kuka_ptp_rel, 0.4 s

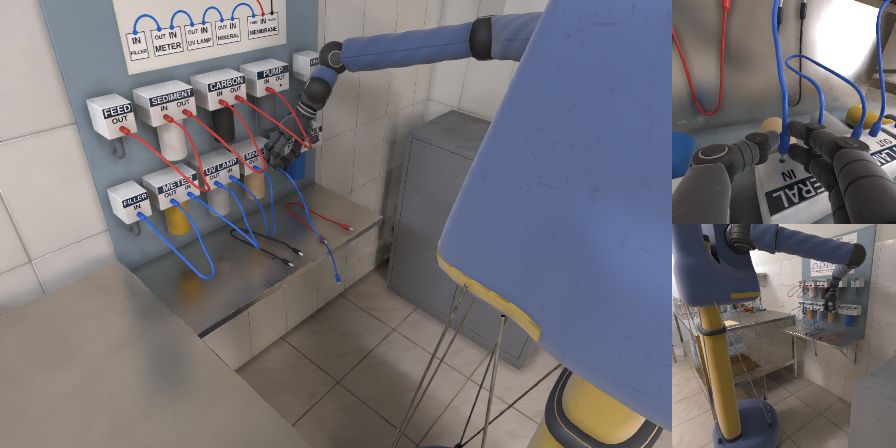R joints 74 36 -89 90 -53 -9 45, 890 -66 989, 25 40 -88, -8 92 39, 7, tips 0 -16 177, 15 12 178, -15 15 178. Torso joints 896. Base. Camera -124 678 1644, 58 -58 -57, -69 -73 4

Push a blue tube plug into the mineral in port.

PTP_REL {A1 0.80, A2 -0.60, A3 -1.00, A4 -1.39, A5 0.55, A6 0.99, A7 -0.23}
GRIP(0.0)
